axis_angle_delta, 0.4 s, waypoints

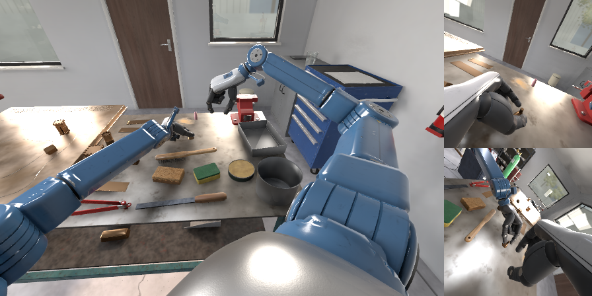R 639 -644 158, 22 -1 -97, 68 72 14, 25, tips 21 34 177, 22 99 178, 9 61 106, -14 57 94, -30 56 85. L 751 -535 40, -11 -77 -63, -99 14 0, 11, tips 22 -44 177, 22 -90 178, 9 -62 105, -14 -57 94, -30 -56 84. Camera 115 -72 537, 52 -59 -61, -75 -66 0

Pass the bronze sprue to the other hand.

right position: 0.0 0.0 0.0; gripper: 2.6; thumb: 0.0 0.0 0.0; index: 0.0 0.0 0.0; middle: 0.0 0.0 0.0; ring: 0.0 0.0 0.0; little: 0.0 0.0 0.0
left position: 0.0 -0.1 -0.2; rotation: 0.04 -0.42 0.91 0.1; gripper: 0.0; thumb: 0.0 -0.7 0.0; index: 0.1 0.8 0.0; middle: 0.0 0.0 0.0; ring: 0.0 0.0 0.0; little: 0.1 0.0 -0.1
